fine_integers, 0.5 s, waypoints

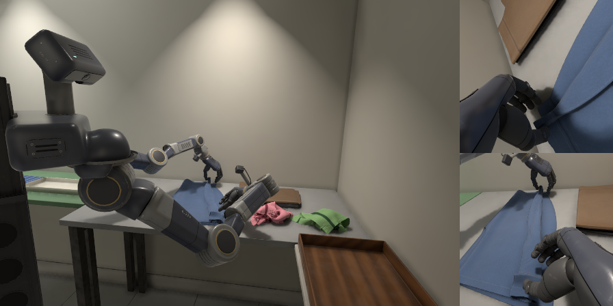R 534 -47 843, -53 51 -67, 69 73 0, 37, tips 15 21 125, 21 73 125, 4 73 125, -13 74 122, -28 75 109. L 740 314 820, 8 33 -94, -73 66 18, 38, tips 14 -21 124, 21 -73 125, 4 -74 125, -13 -74 122, -27 -76 110. Base. Camera -60 -797 1259, 63 75 -21, 77 -64 2
53381,-4678,84254,-8643,-21771,-3866,3666,1499,2110,12459,2101,7255,12530,412,7296,12520,-1262,7360,12154,-2770,7524,10947,74038,31374,82008,-11358,26758,4146,3806,1447,-2050,12408,2104,-7349,12524,380,-7364,12521,-1257,-7417,12154,-2746,-7599,10970,0,0,0

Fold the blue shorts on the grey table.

54246,-5708,90598,-9758,-24517,-2599,3995,1503,1909,12461,2100,7409,12529,416,7339,12517,-1258,7401,12151,-2761,7577,10944,73621,29676,87343,-12055,27312,1146,3993,1456,-1998,12411,2101,-7368,12521,383,-7385,12518,-1254,-7434,12150,-2739,-7622,10967,-1,1,0
